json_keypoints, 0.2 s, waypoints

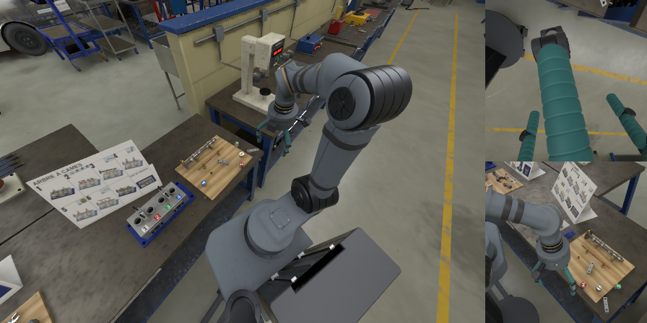R 335 -244 320, 6 -9 -99, 98 -17 8, 128. Base. Camera 2 131 853, 49 -30 -81, -52 -85 0
{"arm": {"points": [327.2, -233.1, 439.6, 261.9, -231.5, 314.7, 407.4, -256.2, 326.0]}, "base": [0.0, 0.0, 0.000]}

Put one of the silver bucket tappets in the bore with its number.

{"arm": {"points": [333.0, -229.5, 455.6, 287.4, -230.8, 332.2, 393.4, -249.8, 340.5]}, "base": [0.0, -0.1, 0.000]}
